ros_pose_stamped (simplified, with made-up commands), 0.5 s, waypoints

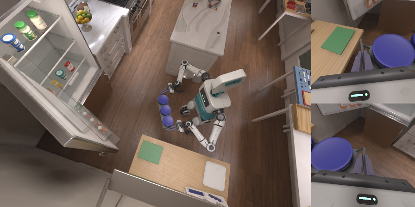R 540 -235 224, 71 0 -70, 0 -100 0, 9. L 543 228 223, 71 -1 -70, -1 -100 0, 9. Base. Camera 861 467 1704, -14 -36 -92, -98 18 8
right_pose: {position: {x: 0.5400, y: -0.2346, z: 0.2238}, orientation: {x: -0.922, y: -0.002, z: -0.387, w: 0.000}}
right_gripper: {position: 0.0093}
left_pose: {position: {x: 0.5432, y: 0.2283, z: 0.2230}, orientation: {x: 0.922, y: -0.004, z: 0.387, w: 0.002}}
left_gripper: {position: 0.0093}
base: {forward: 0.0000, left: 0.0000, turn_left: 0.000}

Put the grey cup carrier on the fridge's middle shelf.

right_pose: {position: {x: 0.5389, y: -0.2347, z: 0.2268}, orientation: {x: -0.922, y: 0.005, z: -0.387, w: -0.003}}
right_gripper: {position: 0.0003}
left_pose: {position: {x: 0.5406, y: 0.2293, z: 0.2263}, orientation: {x: 0.921, y: -0.007, z: 0.390, w: 0.003}}
left_gripper: {position: 0.0000}
base: {forward: -0.0414, left: 0.0048, turn_left: -0.229}
